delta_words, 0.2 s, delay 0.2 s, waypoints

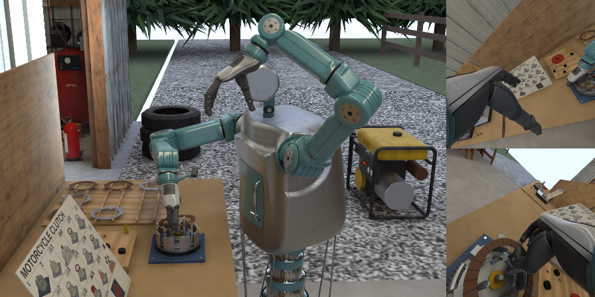R -144 680 1475, 8 99 -10, 4 -10 -99, 6, tips 18 31 106, 18 62 108, 7 44 68. L 18 280 1336, 0 100 0, 95 0 33, 96, tips 15 12 123, 21 -106 124, 4 -106 125. Base. Camera 776, 0 28 96, 100 0 0

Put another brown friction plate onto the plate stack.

R down 43 tipaway 0 close 3t500502499i501496499m500500500 L right 0 tipaway 0 B500500500
